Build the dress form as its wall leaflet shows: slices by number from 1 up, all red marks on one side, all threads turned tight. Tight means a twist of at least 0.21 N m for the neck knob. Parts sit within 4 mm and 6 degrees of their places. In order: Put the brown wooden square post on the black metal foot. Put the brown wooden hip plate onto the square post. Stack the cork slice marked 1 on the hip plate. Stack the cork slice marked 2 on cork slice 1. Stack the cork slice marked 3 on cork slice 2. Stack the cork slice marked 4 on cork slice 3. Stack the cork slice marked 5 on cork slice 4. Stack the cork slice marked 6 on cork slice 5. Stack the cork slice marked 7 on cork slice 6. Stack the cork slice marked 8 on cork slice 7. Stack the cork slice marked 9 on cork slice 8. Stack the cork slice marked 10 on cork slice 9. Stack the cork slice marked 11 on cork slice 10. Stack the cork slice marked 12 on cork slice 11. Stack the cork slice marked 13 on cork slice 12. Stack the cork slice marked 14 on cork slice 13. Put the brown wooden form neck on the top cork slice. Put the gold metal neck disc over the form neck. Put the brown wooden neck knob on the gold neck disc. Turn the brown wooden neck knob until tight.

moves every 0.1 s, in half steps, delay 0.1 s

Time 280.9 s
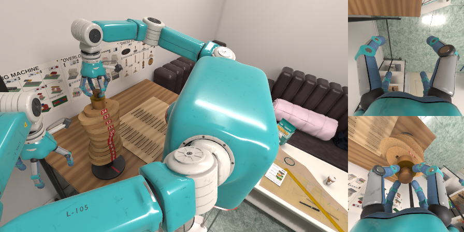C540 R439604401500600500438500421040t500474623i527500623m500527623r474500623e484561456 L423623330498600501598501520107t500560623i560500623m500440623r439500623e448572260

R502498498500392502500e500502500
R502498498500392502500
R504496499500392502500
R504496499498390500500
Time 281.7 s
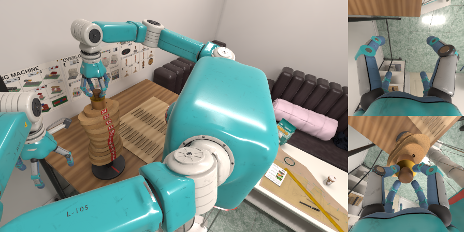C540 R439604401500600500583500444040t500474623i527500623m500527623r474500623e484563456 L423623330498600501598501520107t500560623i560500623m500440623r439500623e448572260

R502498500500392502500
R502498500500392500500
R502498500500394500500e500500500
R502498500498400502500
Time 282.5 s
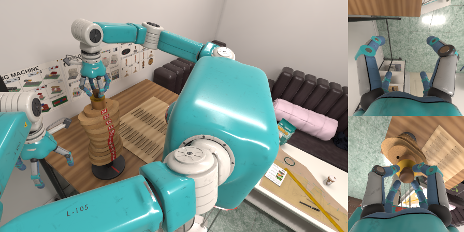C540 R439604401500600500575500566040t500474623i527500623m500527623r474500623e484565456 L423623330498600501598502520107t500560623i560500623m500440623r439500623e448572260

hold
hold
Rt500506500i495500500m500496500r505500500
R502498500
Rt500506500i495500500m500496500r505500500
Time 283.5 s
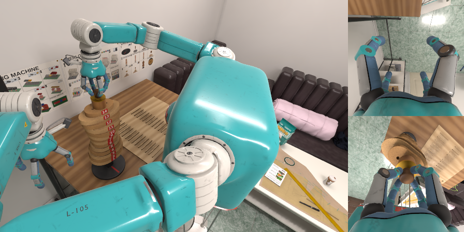C540 R439604401500600500575500566028t500481624i521500624m500523624r480500624e484565456 L423623330498600501598502520107t500560623i560500623m500440623r439500623e448572260

Rt500528482i462500472m500462473r536500472
Rt500529479i461500468m500461469r538500469
R502500500i462500469m500461470r537500470
R502504500t500528480
R504508499i462500470
R504512499t500527481
R502514500500524500500
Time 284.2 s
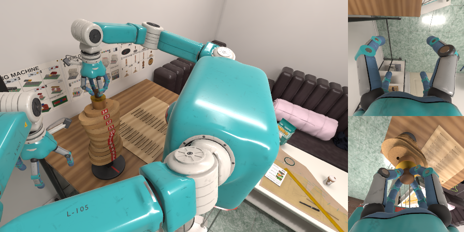C540 R439604401500600500575500566024t500484622i519500622m500521622r482500622e484565456 L423623330498600501598502520107t500560623i560500623m500440623r439500623e448572260

R500514500500568498500
R500514502500598498500
R502514502502608498500e500504502
R502514502502610498500e500498500
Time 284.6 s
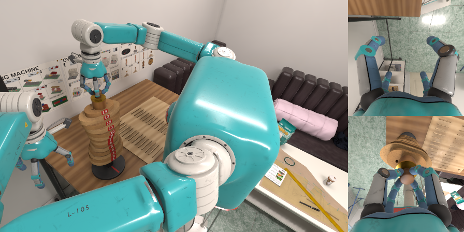C540 R439604401499600500596501528024t500484622i519500622m500521622r482500622e484565456 L423623330498600501598502520107t500560623i560500623m500440623r439500623e448572260

R502514500500610498500e500502502
R500514500500610498500e500504502
R500514502500608498500
R500514502500610498500
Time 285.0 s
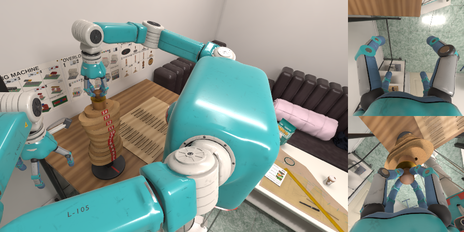C540 R439604400499600500591501458024t500484622i519500622m500521622r482500622e484564456 L424623330498600501598502520107t500560623i560500623m500440623r439500623e448572260

R502514502499610496500
R502514500499610496500
R502514500502608498500e500502500
R502512500502608498500e500494498
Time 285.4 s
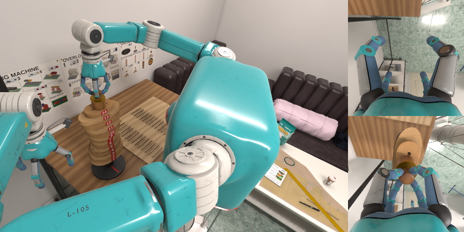C540 R439604401499600499530500405024t500484622i519500622m500521622r482500622e484564456 L424623330498600501598502520107t500560623i560500623m500440623r439500623e448572260

R502512502499610496500
R500512502500610498500
R500512500500610498500i462501470r537501471
R502512500500608498500i462501470r537501471
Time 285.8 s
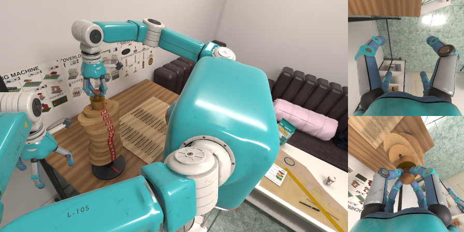C540 R439604401499600500442499419024t500484622i519500622m500521622r482500622e484562456 L423623330498600501598502520107t500560623i560500623m500440623r439500623e448572260

R502512500500608498500i462501470r537501471
R502512500500610498500i462502470r537502471e500496500
R502512500499610496500i462502470r537502471e500492498
R502512502499608496500i462502470r537502471
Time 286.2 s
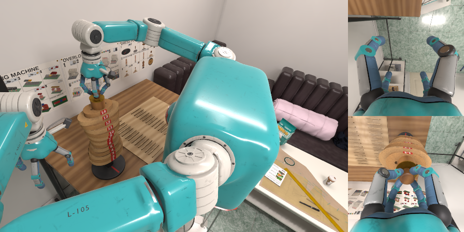C540 R439604401499600500401499487024t500484622i519500622m500521622r482500622e484561456 L423623330498600501598502520107t500560623i560500623m500440623r439500623e448572260

R500512502500610498500i462502470r537502471
R502512502500610498500i462502470r537502471
R502512500500610498500t500526482i462502470r537502471
R502512500500610498500i462502470r537502471
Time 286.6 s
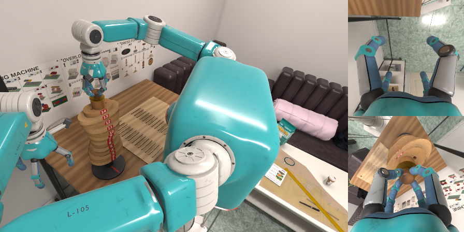C540 R439604401499600500423500564024t500484622i519500622m500521622r482500622e485559456 L423623330498600501598502520107t500560623i560500623m500440623r439500623e448572260

R502512500500610498500i462502470r537502471e500494498
R500512502500608498500i462502470r537502471e502492502
R500512502500608498500i462502470r537502471e500498500
R502512502500586498500i462502470r537502471
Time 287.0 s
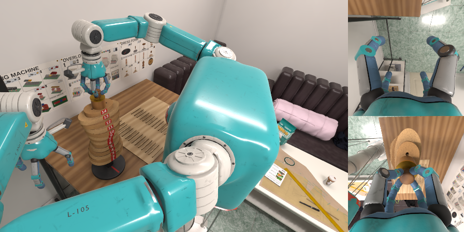C540 R439605401499600500494500600024t500484622i519500622m500521622r482500622e485557456 L424623330498600501598502520107t500560623i560500623m500440623r439500623e448572260

R502512500500542498500i462502470r537502471
Ri462502470m501461470r537502471
Ri462502470m501461470r537502471
Ri462502470m501461470r537502471
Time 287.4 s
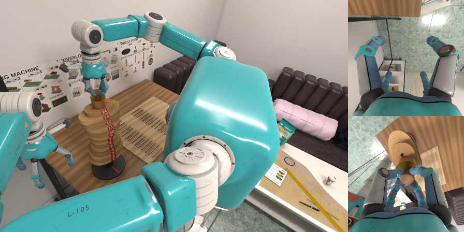C540 R439605401499600500532500595024t500484622i519500622m500521622r482500622e485556456 L423623330498600501598502520107t500560623i560500623m500440623r439500623e448572260

R502510502t500514492i478502488m500477488r521502488
R502506502t500501500i499500500m500499500r501500500
R502502500t500499500i501500500m500501500r499500500
R502498500t500498500i502500500m500502500r498500500
R502496500500476500500t500497500i503500500m500503500r497500500
R502496500500432500500t500493500i505500500m500505500r495500500
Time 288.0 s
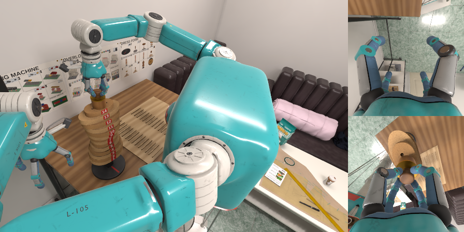C540 R439604401500600500532500595029t500481623i522500623m500523623r480500623e485556456 L423623330498600501598502520107t500560623i560500623m500440623r439500623e448572260

R502498498498402500500t500493500i505500500m500505500r495500500
R502498498498392502500i503500500m500502500e498506500
R502498500500392502500m500499500
R504496499500392502500m500499500
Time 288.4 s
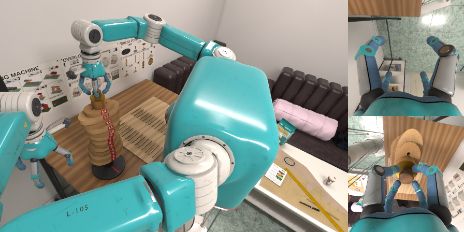C540 R439604401500600500459500591041t500474623i526500623m500528623r475500623e485558456 L423623330498600501598502520107t500560623i560500623m500440623r439500623e448572260

R504498499500392500500
R502498500500392500500
R502498500500392500500e500504500
R502496500500392502500
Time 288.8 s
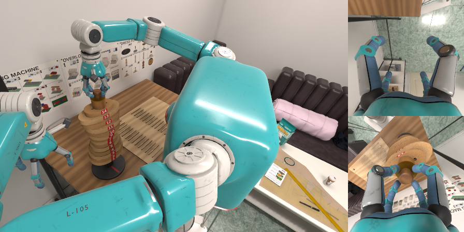C540 R439604401500600500405500532040t500474623i526500623m500527623r474500623e484560456 L423623330498600501598502520107t500560623i560500623m500440623r439500623e448572260

R502496500498392502500
R502498500500392500500
R502498500500392500500
R502498498500392500500e500500498
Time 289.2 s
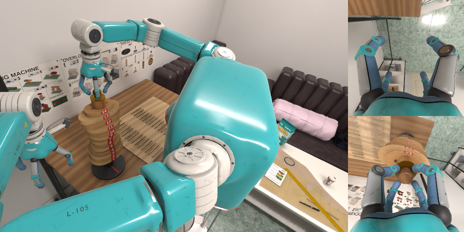C540 R439604401500600500412500452040t500474623i526500623m500527623r474500623e484562456 L423623330498600501598502520107t500560623i560500623m500440623r439500623e448572260

R504498497500392502500
R504496499498392502500
R502498500498392500500
R502498500500392502500
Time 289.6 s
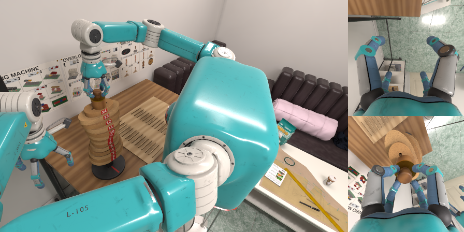C540 R439604401500600500466500406040t500474623i526500623m500527623r474500623e484563456 L423623330498600501598502520107t500560623i560500623m500440623r439500623e448572260

R502498500500392502500e500500500
R502496500500392502500
R502496500500392502500
R504498499500390500500
